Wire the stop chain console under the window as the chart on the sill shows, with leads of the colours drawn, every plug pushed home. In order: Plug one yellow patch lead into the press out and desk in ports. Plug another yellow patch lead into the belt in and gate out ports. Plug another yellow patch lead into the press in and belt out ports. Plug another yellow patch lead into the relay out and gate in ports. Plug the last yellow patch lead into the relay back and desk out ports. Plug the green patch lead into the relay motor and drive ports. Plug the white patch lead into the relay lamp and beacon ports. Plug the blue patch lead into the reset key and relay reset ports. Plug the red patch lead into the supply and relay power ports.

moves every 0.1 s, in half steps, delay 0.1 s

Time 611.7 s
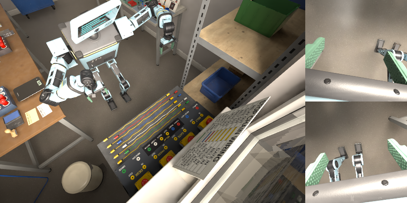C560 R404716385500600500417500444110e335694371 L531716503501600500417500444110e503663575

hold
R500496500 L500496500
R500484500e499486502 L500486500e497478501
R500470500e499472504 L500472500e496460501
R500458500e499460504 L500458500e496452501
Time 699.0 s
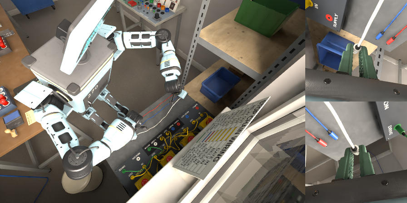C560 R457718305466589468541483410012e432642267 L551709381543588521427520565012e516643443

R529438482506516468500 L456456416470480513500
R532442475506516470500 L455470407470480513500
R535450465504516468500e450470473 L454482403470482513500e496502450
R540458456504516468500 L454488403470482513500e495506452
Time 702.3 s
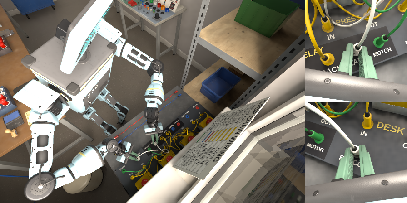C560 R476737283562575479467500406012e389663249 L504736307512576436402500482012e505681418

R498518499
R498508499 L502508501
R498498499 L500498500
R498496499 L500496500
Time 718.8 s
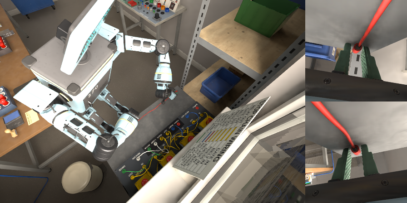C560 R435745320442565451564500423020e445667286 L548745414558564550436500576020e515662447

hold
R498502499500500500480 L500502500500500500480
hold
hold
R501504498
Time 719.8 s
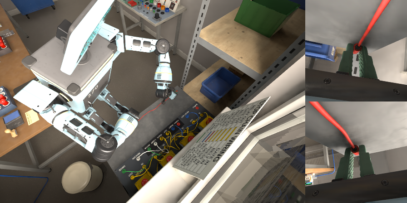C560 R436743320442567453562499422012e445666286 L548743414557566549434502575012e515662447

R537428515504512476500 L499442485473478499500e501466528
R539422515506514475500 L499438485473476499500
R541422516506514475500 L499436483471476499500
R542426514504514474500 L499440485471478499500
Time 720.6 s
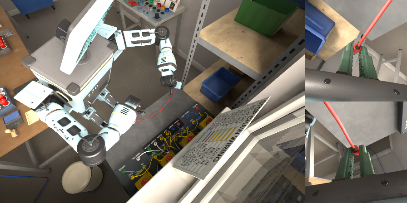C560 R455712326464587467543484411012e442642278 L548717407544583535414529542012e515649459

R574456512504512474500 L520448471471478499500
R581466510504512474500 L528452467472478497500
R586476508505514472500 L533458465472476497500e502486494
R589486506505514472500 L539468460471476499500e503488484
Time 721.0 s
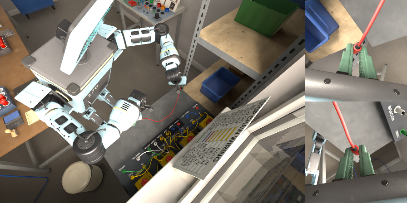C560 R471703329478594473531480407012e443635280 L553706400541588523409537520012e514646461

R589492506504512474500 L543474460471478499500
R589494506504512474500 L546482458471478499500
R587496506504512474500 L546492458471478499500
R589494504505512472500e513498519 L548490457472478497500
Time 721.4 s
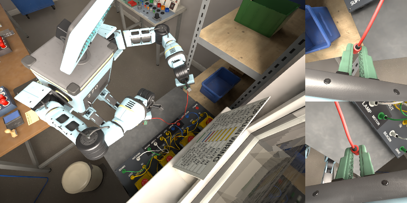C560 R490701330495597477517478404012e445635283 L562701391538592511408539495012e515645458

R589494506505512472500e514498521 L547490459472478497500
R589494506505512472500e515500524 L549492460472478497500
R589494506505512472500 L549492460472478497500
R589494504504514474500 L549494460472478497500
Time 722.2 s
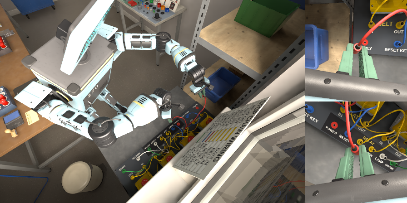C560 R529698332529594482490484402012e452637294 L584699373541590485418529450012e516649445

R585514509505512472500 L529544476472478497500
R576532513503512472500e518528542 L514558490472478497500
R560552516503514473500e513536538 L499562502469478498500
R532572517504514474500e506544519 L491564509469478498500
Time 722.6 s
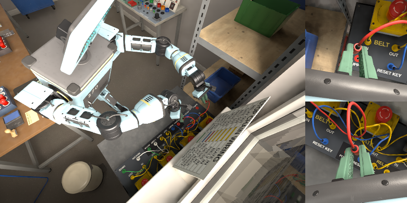C560 R546702334545587481478490403012e456642303 L588709369546585474429517432012e516656443

R508586520505512472500e500548500 L487564513471478499500
R491592522504510474500e497550497 L485564514475480498500
R485590525504508480500e497552503 L486564516479482499500
R484578522504504489500e499546510 L487556515487490500500
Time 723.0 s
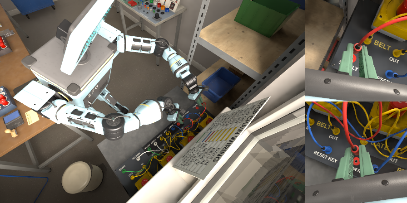C560 R548720338558578479468498405012e457652306 L586722372552578465441503420012e514665452

R485566520501502496500 L487548513
R492532512 L494522506498500499500
R494514504
hold
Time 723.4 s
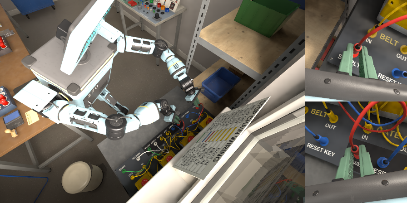C560 R546731341561576479467500406012e456660308 L584731374553577463443499418012e512670455

L500500500
hold
L500502500
R501506498 L500508500
R499512497 L501514503
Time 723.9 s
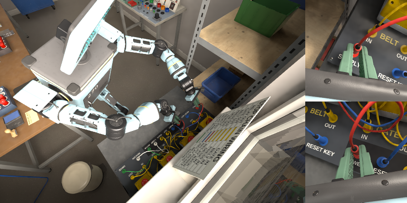C560 R545731341561577479467500406012e456660308 L584731374553577463443499418012e512671455

R498516499 L501516503
R500514500 L500516500
R502516501 L500518500
R500520500 L500520500
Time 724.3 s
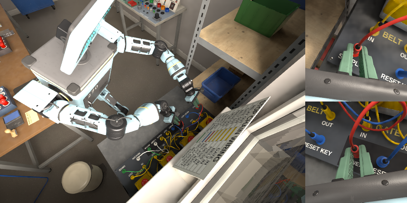C560 R545734341561577479467500406012e456662308 L584734374553577463443500418012e512672455

R498526499 L499526502
R499530497 L499532504
R499528497
R499518497
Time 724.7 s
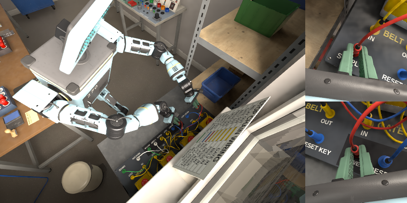C560 R545737341562575479467500406012e456665310 L584736374554575462443499418012e511674454

R499508497 L501510503
R499498497 L501500503
R501496498 L501498503
hold
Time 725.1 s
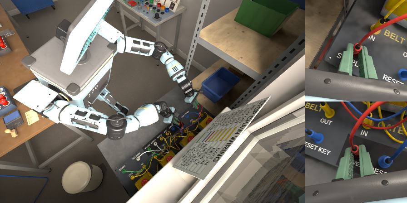C560 R545737341561576479467500406012e456665309 L584736374553576462443499418012e511674454

hold
R499496497498500499514 L501498503502498501515
R499496497498500499512 L501498503502498501512
hold
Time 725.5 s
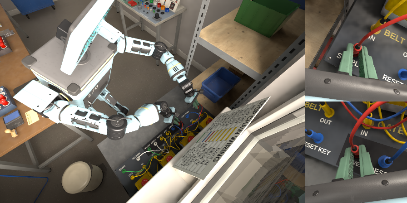C560 R546736341561577479467500406016e456665309 L584736374552577463443499418016e511674454

hold
R495492503e501486496 L494490504
R483474507 L484472511e501480528
R470452513 L474452521e500472544
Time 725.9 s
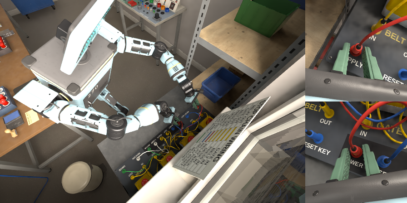C560 R545736341561576479467500406024e456663309 L584736375553577464444500417024e511673455

R457440522 L465440530e496468558
R454434529502500501526 L458434537500500500526e491468565
R454432535 L457434540e489468566
R455436540 L456436544e485468565
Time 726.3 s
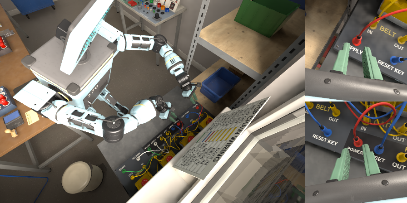C560 R537723345561576479467500406024e455654303 L577723381553577464444500417027e510666466

R455438546 L457438547
R460442544 L460442544
R466454537 L467456535
R479470525 L480470523
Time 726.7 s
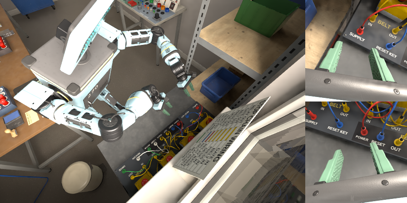C560 R527710354561577479467500405050e456646303 L567710390553577464444500417050e507660480

R491488509 L492488510
hold
hold
L500500500
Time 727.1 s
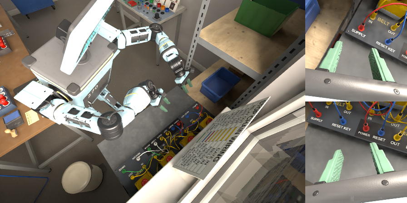C560 R524706357560577479467500406050e456644303 L565706393553577464444500417050e505658483

hold
hold
hold
hold
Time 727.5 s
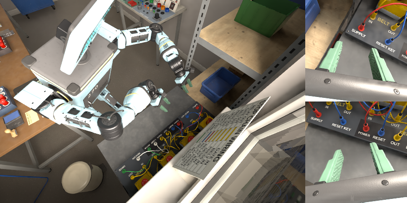C560 R524706357561577479467500406050e456644303 L565706393553577464444500417050e505658483

hold
hold
hold
hold
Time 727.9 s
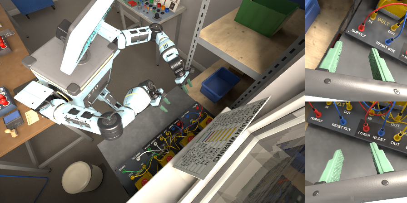C560 R525706357560577479467500406050e456644303 L565706393553577464444500417050e505658483

done
